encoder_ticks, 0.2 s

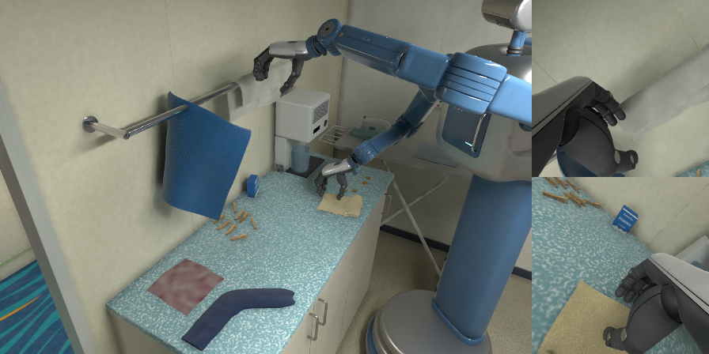R joints -25 40 -10 132 -8 -85 76, 435 -411 44, 1 -2 -100, 72 -69 2, 62, tips 21 25 176, 30 108 178, 6 108 178, -18 109 173, -40 112 155. L joints 110 10 -91 88 68 -41 48, 763 -296 649, 28 -32 -91, -59 68 -42, 62, tips 21 -24 177, 30 -108 178, 5 -108 178, -18 -109 173, -39 -112 155. Torso joints 615. Camera 1191 947 1034, -26 -82 -51, -95 31 0
1760,2501,1929,3546,1959,1086,2918,62,21,25,176,30,108,178,6,108,178,-18,109,173,-40,112,155,3297,2161,1008,3049,2825,1576,2589,62,21,-24,177,30,-108,178,5,-108,178,-18,-109,173,-39,-112,155,615

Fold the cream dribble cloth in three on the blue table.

1766,2510,1922,3519,1969,1128,2902,62,21,25,176,30,107,178,6,108,178,-18,108,173,-39,112,155,3297,2161,1008,3049,2825,1576,2589,62,22,-24,177,30,-108,178,5,-108,178,-18,-109,173,-39,-112,155,614
